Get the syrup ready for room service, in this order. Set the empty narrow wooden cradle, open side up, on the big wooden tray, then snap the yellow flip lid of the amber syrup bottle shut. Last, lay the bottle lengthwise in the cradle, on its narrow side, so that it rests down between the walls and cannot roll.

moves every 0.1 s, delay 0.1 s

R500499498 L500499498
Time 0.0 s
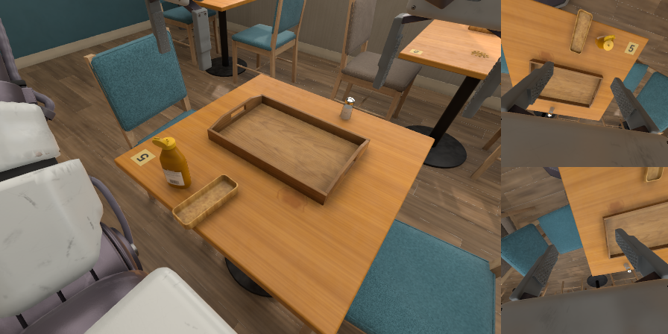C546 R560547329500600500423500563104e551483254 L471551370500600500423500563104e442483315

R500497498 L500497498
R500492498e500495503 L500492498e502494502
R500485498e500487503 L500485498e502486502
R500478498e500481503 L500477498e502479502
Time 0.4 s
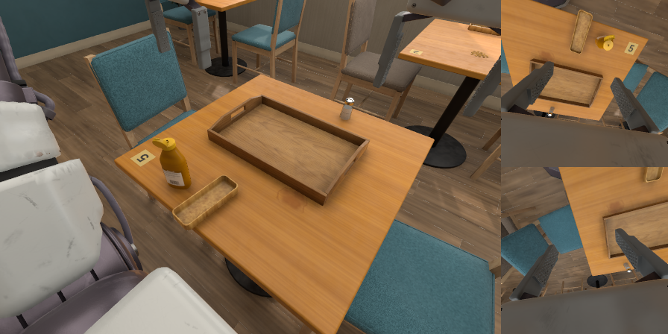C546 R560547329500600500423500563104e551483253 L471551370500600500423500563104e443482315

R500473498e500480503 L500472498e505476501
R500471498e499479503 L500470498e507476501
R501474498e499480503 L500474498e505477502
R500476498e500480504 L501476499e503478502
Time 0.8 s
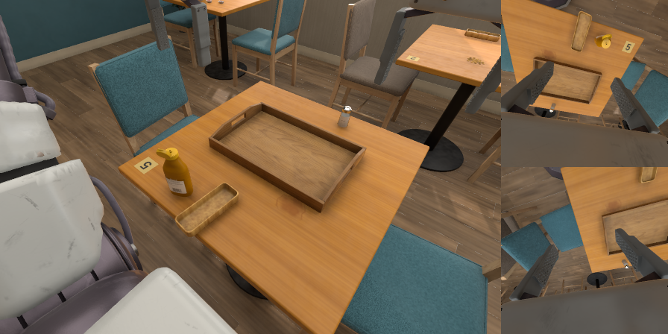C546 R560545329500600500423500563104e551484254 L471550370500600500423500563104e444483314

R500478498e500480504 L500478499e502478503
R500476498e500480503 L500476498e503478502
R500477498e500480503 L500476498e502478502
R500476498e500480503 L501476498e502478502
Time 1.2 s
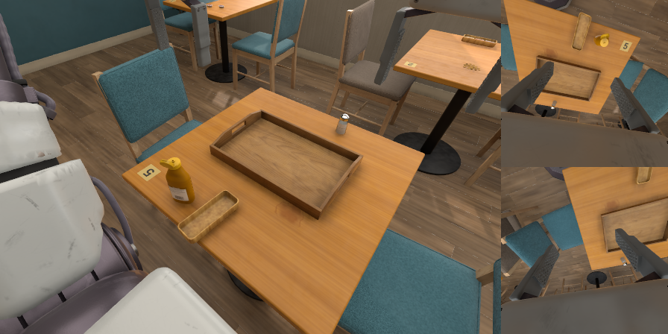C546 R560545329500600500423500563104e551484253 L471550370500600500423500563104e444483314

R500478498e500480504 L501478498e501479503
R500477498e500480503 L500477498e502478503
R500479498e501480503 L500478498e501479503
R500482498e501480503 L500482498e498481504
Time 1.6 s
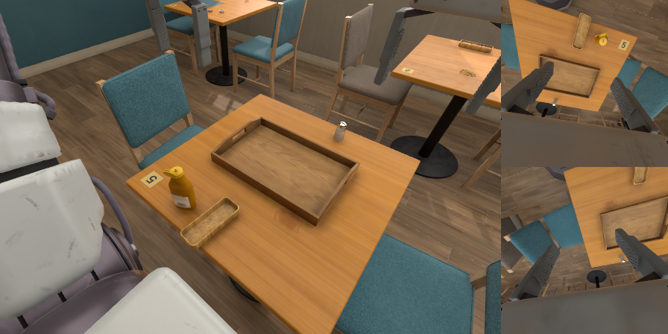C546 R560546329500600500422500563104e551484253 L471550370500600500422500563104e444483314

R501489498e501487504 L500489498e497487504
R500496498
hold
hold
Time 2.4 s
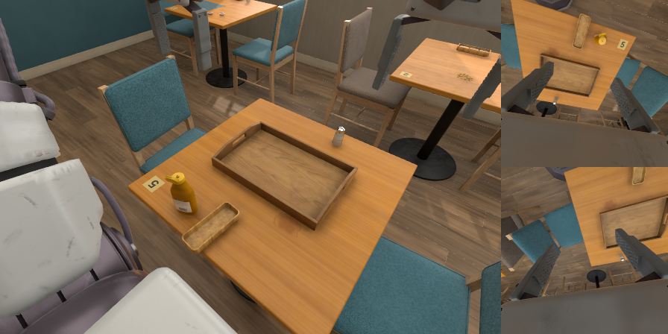C546 R560548329500600500423500563104e551483254 L469554369500600501423500563104e440483314

L475533490504501497500e455514491
L474544487504501496500e446526497
L478552485505501495500e443535500
L482553485505501495500e451534497
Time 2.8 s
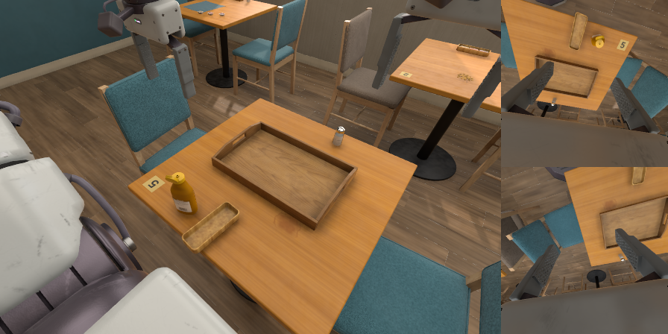C546 R560547329500600500423500563104e552483254 L460572365506600507424500565104e420491311

L486555483505501496500e457535497
L489554481505501496500e460540499
L492554480505501496500e462545501
L493556481505501496500e467547501
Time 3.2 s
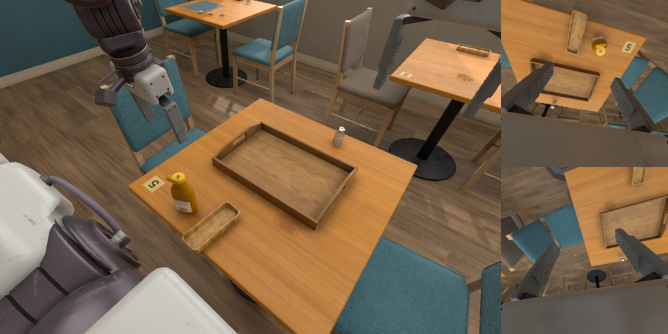C546 R560547329500600500423500563104e552483254 L456591359511599513424500565104e403507310

L495556482505502496500e473543500
L498556481505502496500e479537499
L501555482505501496500e485529500
L503557482504501496500
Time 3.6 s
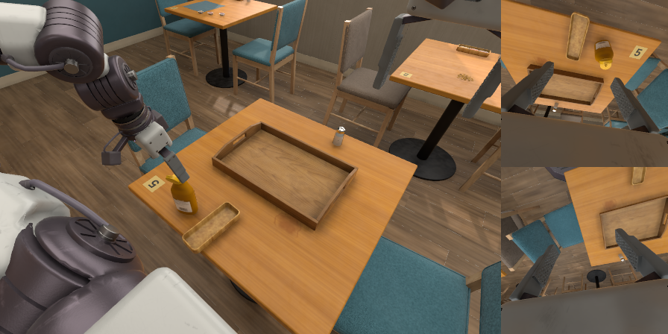C546 R560547329500600500423500563104e552483254 L455617352518596520426500567104e395522310

L504557484505501496500
L505557486505501496500
L506557488505501495500
L508557491505501495500
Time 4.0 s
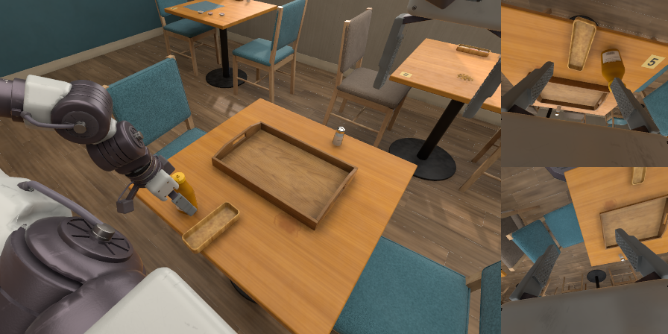C546 R560547329500600500423500563104e552483254 L458640347525594525427501568104e393533313

R500499498 L510558495505501496500
L511557499505501496500
L510551502505501497500
L509542504504501497500
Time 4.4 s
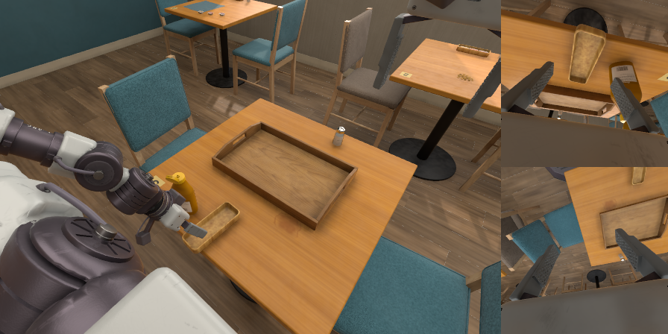C546 R560547329500600500423500563104e552483254 L462661348529590531428500569104e396548321

L506525503
hold
L500500499501500500500
hold
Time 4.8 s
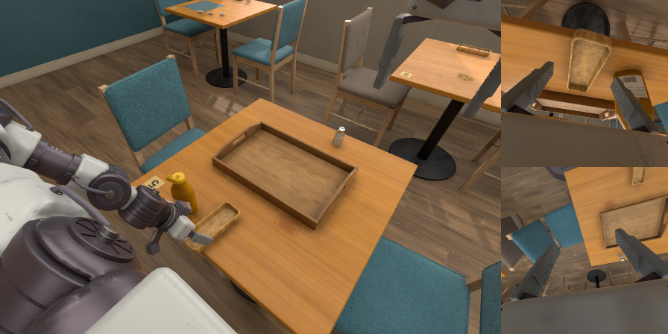C546 R560547329500600500423500563104e552483254 L463666348531590532428500570104e397554323

hold
hold
L500499499
hold
L500498498
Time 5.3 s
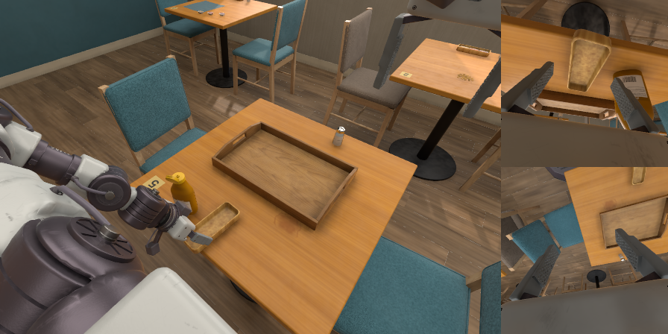C546 R560547329500600500423500563104e552483254 L463666348531590532428500570104e397554323

hold
L500498498
hold
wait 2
L506512505500500499480
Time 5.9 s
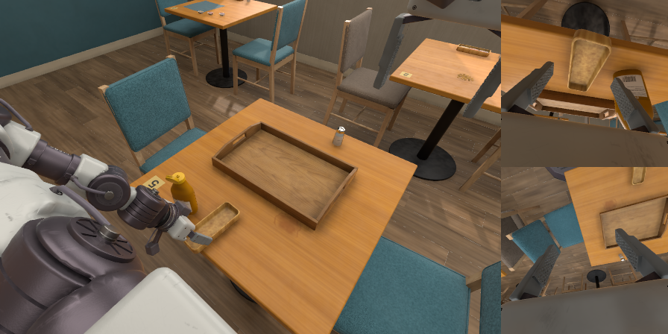C546 R560547329500600500423500563104e552483254 L463665348531590532428500570104e397554323

L512524511
L515532514500499500500
L512530512500499500500
L509525508
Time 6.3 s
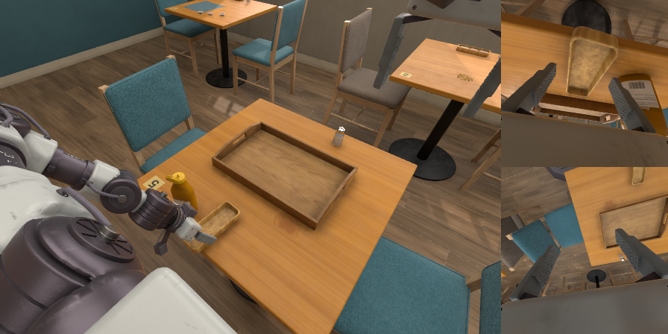C546 R560547329500600500423500563104e552483254 L468677353531590532428500569084e402565326

L505518504
L503509501
hold
hold
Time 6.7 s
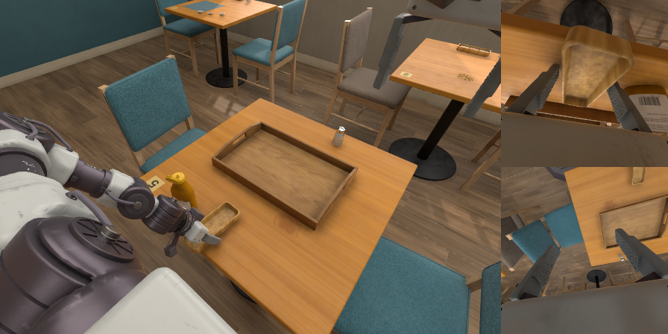C546 R560547329500600500423500563104e552483254 L469682355531589532428501569084e404570327

L500499499
hold
L500499499500500500460
L500499499500500500460
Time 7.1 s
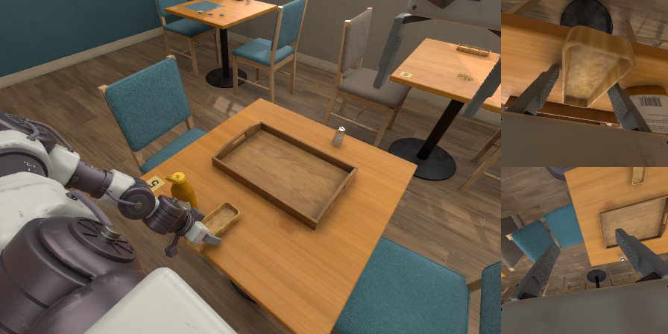C546 R560547329500600500423500563104e552483254 L469682355531589532428501569081e403570327

L500499499500500500460
L500499499500500500460
L500499498500500500460
L500499498500500500490
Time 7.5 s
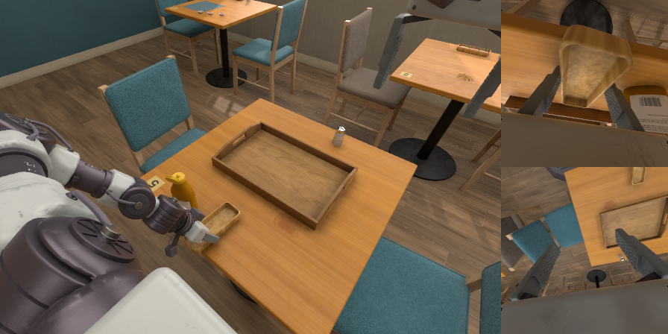C546 R560547329500600500423500563104e552483254 L469682355531590532428501569070e404570327

L500499498500500500490
L500499499500500500490
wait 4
L503487503
L508475509
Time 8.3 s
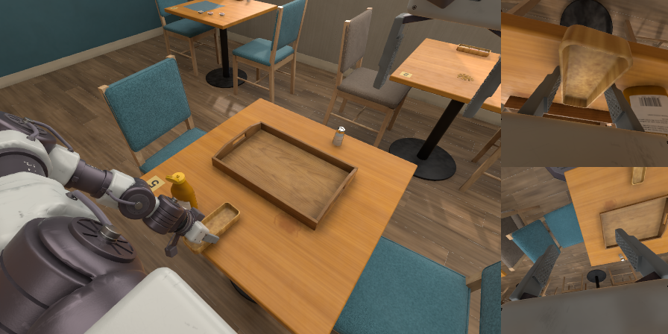C546 R560547329500600500423500563104e552483254 L470679356531590532428501569069e403569327

L517467520501499500500
L525468529501498500500
L532472536500498500500
L536476540500498500500
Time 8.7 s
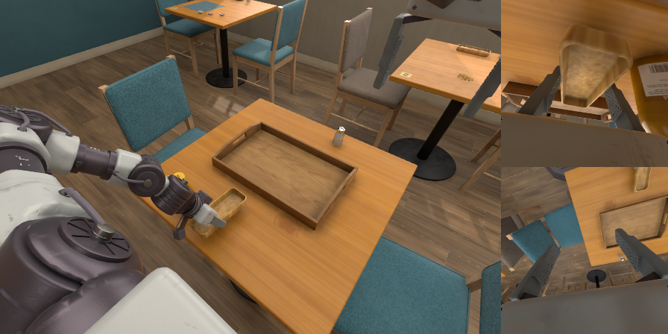C546 R560547329500600500423500563104e552483254 L478669366530589533426500568069e406567330

L539481542500498500500
L540485542e535517522
L540487541501498500500e539516522
L541488541501498500500e543515522
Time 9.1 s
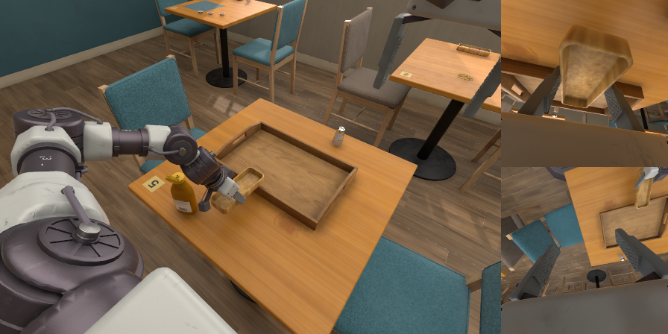C546 R560547329500600500423500563104e551483253 L495663385530590533425501566069e418574338

L542491538501498500500e546515520
L544492538501498500500e551514519
L546495536501498500500e556511518
L548498533
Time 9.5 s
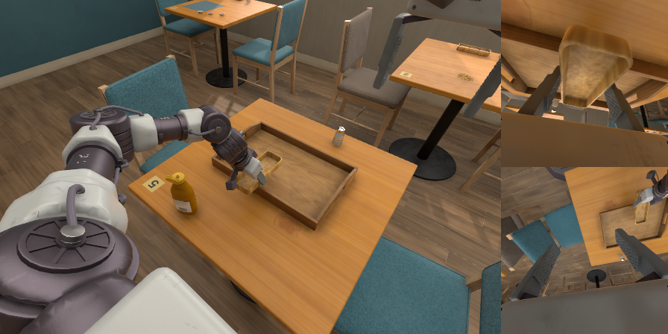C546 R560547328500600500423500563104e551483253 L512661400529590534423501564069e437579345

L547503527501498500500
L545508521
L537516511501498500500
L529523503
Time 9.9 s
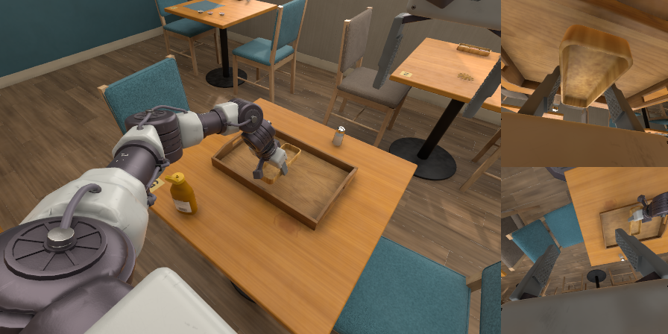C546 R560547328500600500423500563104e551483253 L529665408528590534422501562069e458583348

L518531497501499500500
L510534495
L504530495
L501521496
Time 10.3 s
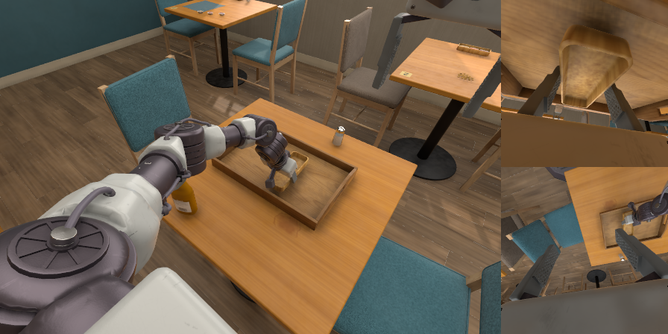C546 R560547328500600500423500563104e551483253 L533677407528590535421501562069e467589346

L499510498
hold
hold
hold
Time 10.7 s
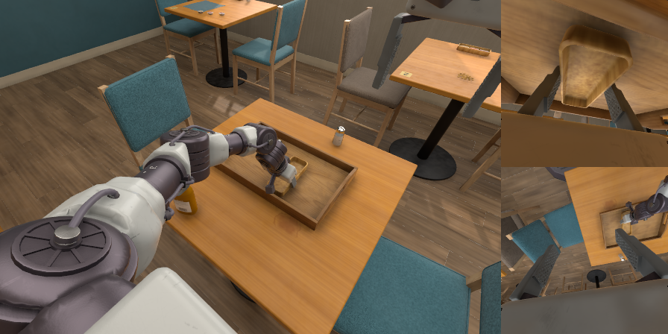C546 R560547328500600500423500563104e551483253 L533679407528589535421500562069e468591345

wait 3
L499498498
hold
hold
L500498498
hold
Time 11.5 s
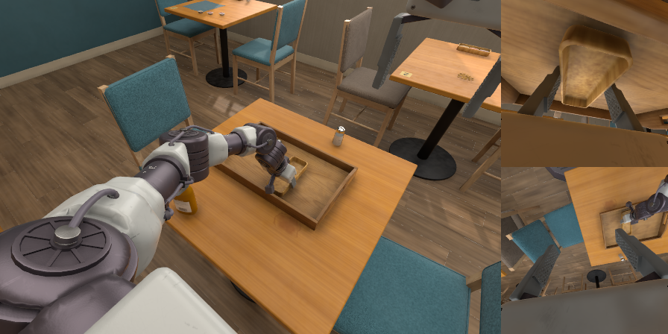C546 R560547328500600500423500563104e551483253 L533679406528589535421500562069e468591345

L500499498500500500514
hold
hold
hold
hold
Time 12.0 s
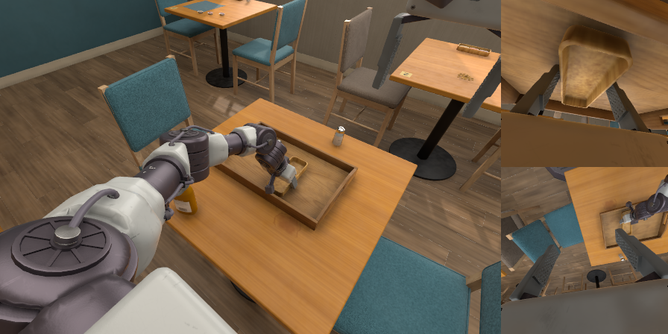C546 R560547328500600500423500563104e551483253 L533680407528589535421500562084e468591345

L500498498
L500496498
L499485497
L498473496
L498466496e489483507
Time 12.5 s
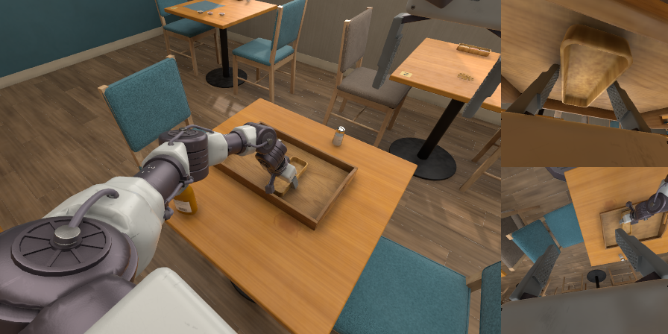C546 R560547328500600500423500563104e551483253 L532675406528589535421500562084e465589346

L498467496
L499478497
L500490498
hold
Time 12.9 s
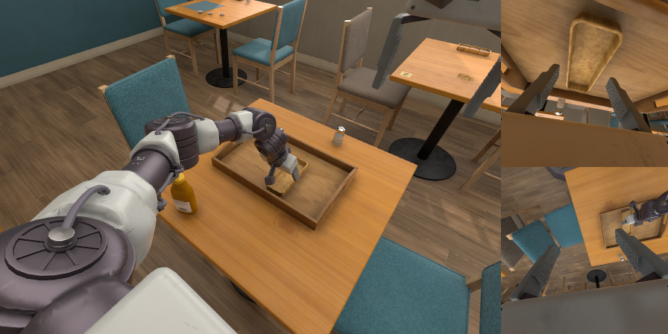C546 R560547328500600500423500563104e551483253 L532666405528589535421500562084e462584348

hold
hold
L490485501501503500460
L479471503501506501460
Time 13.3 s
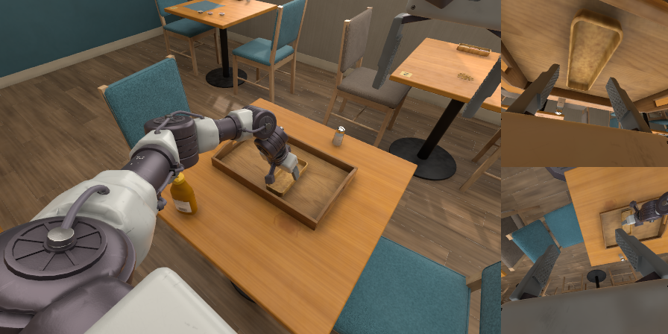C546 R560547328500600500423500563104e551483253 L531665405528589535422500563083e461584348

L467459505501508502460
L462458503501510502460
L457458502501511502460
L455460500501512502460
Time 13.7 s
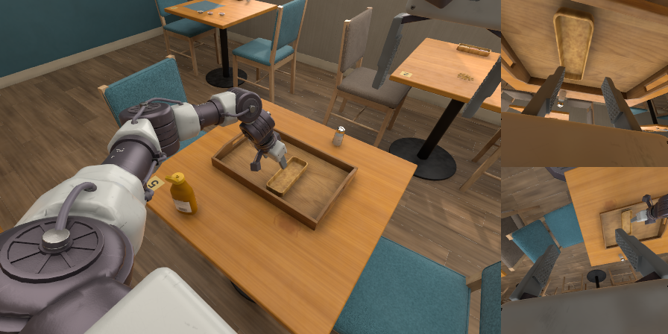C546 R560547328500600500423500563104e551483253 L519651407530589533429498570056e446575349

L453461497501512502460
L452463493501512502460
L451465490501512502466
L451468487500512502500
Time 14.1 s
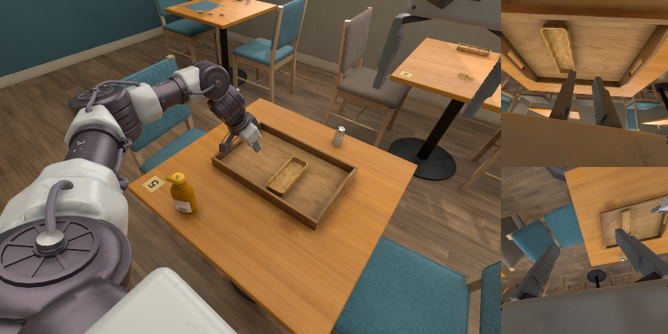C546 R560547328500600500423500563104e551483253 L501637406533590530441495581020e429566345

L450469483500512502500
L450472479501512502500
L449476475501511502500
L450478472501511502500
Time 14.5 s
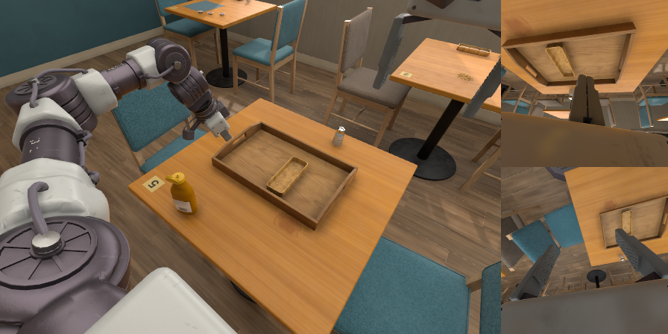C546 R560547328500600500423500563104e551483253 L481626400535590525455492589000e413558337

L451483468500512502500
L452487464500512502500
L454492461501512502500
L456497458501512502500e467483461
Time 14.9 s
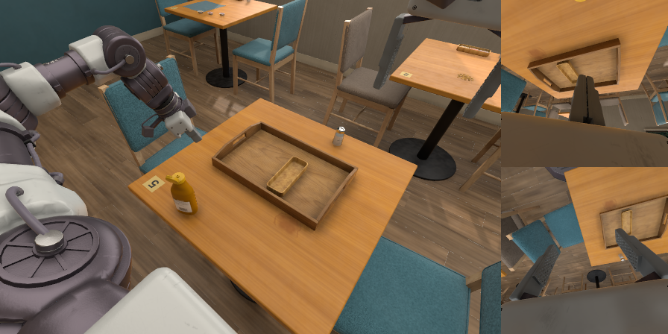C546 R560547329500600500423500563104e552483253 L462619387536591521470490595000e398550323

L459503454501512502500e471484459
L464510453500511502500e474486460
L471518456500511502500e479489465
L480523462500510501500e486493474
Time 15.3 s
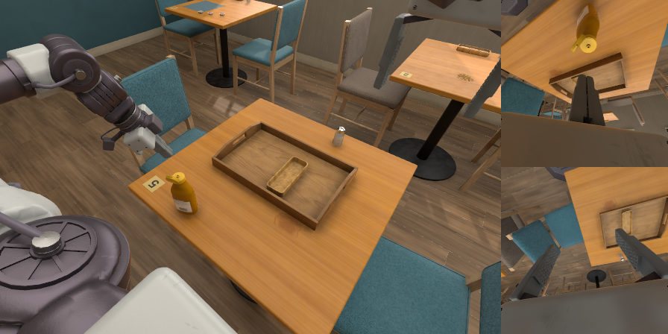C546 R560547329500600500423500563104e552483254 L447622370536592516486488598000e387544307

L491526473501508501500
L499526484501506501500
L502517493500504501500
hold
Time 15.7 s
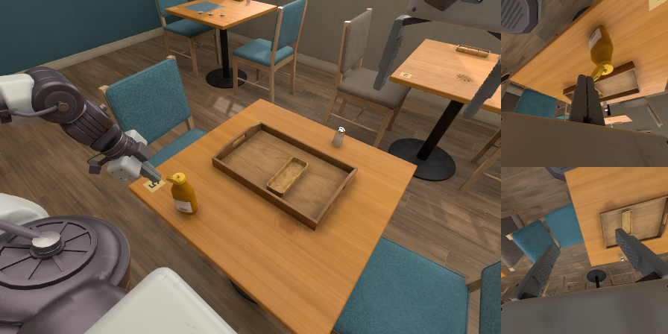C545 R561548329500600500423500563104e552483254 L443633361536592513496487599000e386544304

hold
hold
L503510500
L507521503
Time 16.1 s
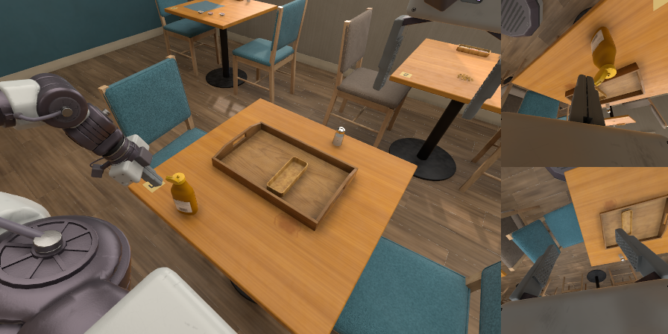C546 R560548329500600500423500563104e552483254 L443633361536592513497487599000e386544304

L510525508
L510518513
L508507515
L506497515
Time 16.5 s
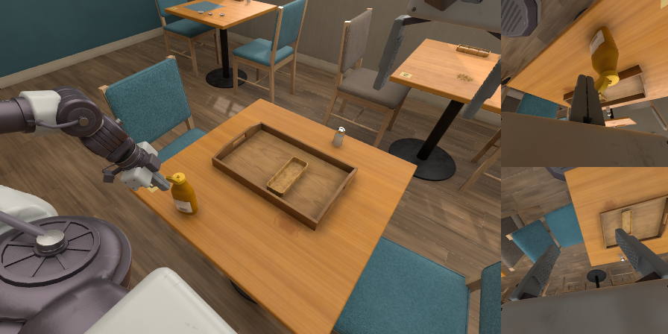C546 R560548329500600500423500563104e552483254 L447642365536592513497488599000e389548311

L505491515
L506491516
L508492516
L510494516
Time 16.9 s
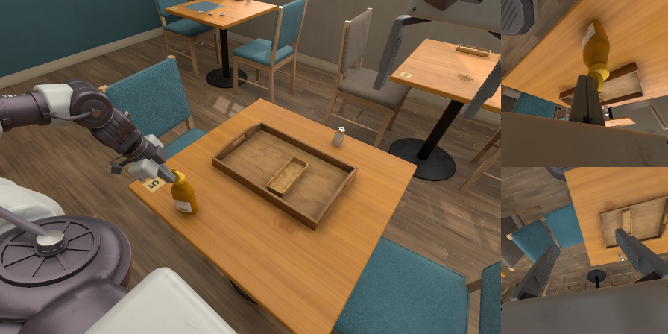C546 R560548329500600500423500563104e552483254 L449640372536592513497488599000e392549316

L510498516
L508503516
L505508512
L503511508
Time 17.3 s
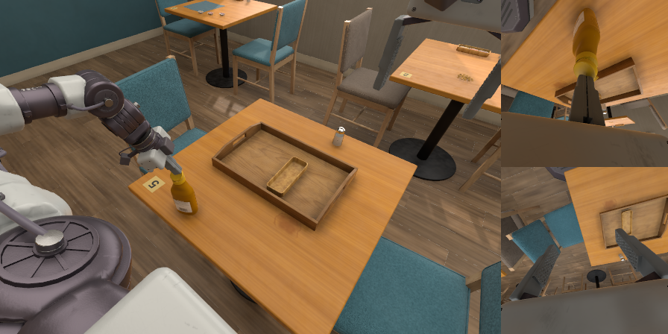C546 R560548329500600500423500563104e552483254 L452640378536592513497488599000e396552321

L501513504
L500512501
L499512498
L499508498
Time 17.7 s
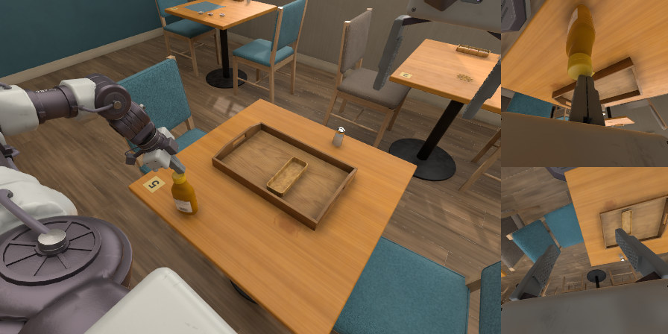C545 R560548329500600500423500563104e552484255 L453643382536592513497487599000e397553324

L500495499
L500483500
L501480500
hold
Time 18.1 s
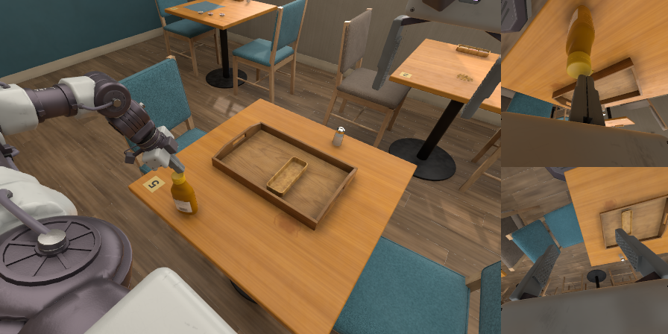C546 R560548329500600499423501563104e552483253 L453639381536592513497488599000e397552321

hold
hold
L500499499
hold
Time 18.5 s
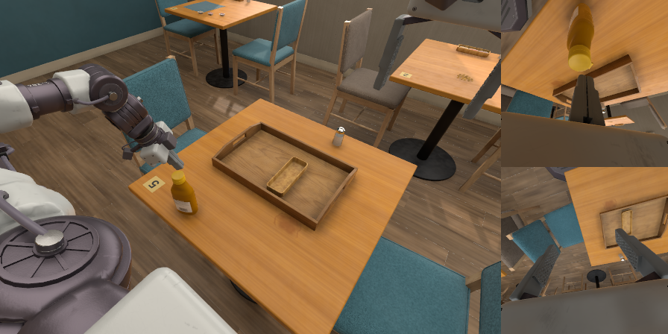C545 R560547329500600500423500563104e552483254 L453638381536592513497487599000e396552322

hold
L501500500
hold
hold
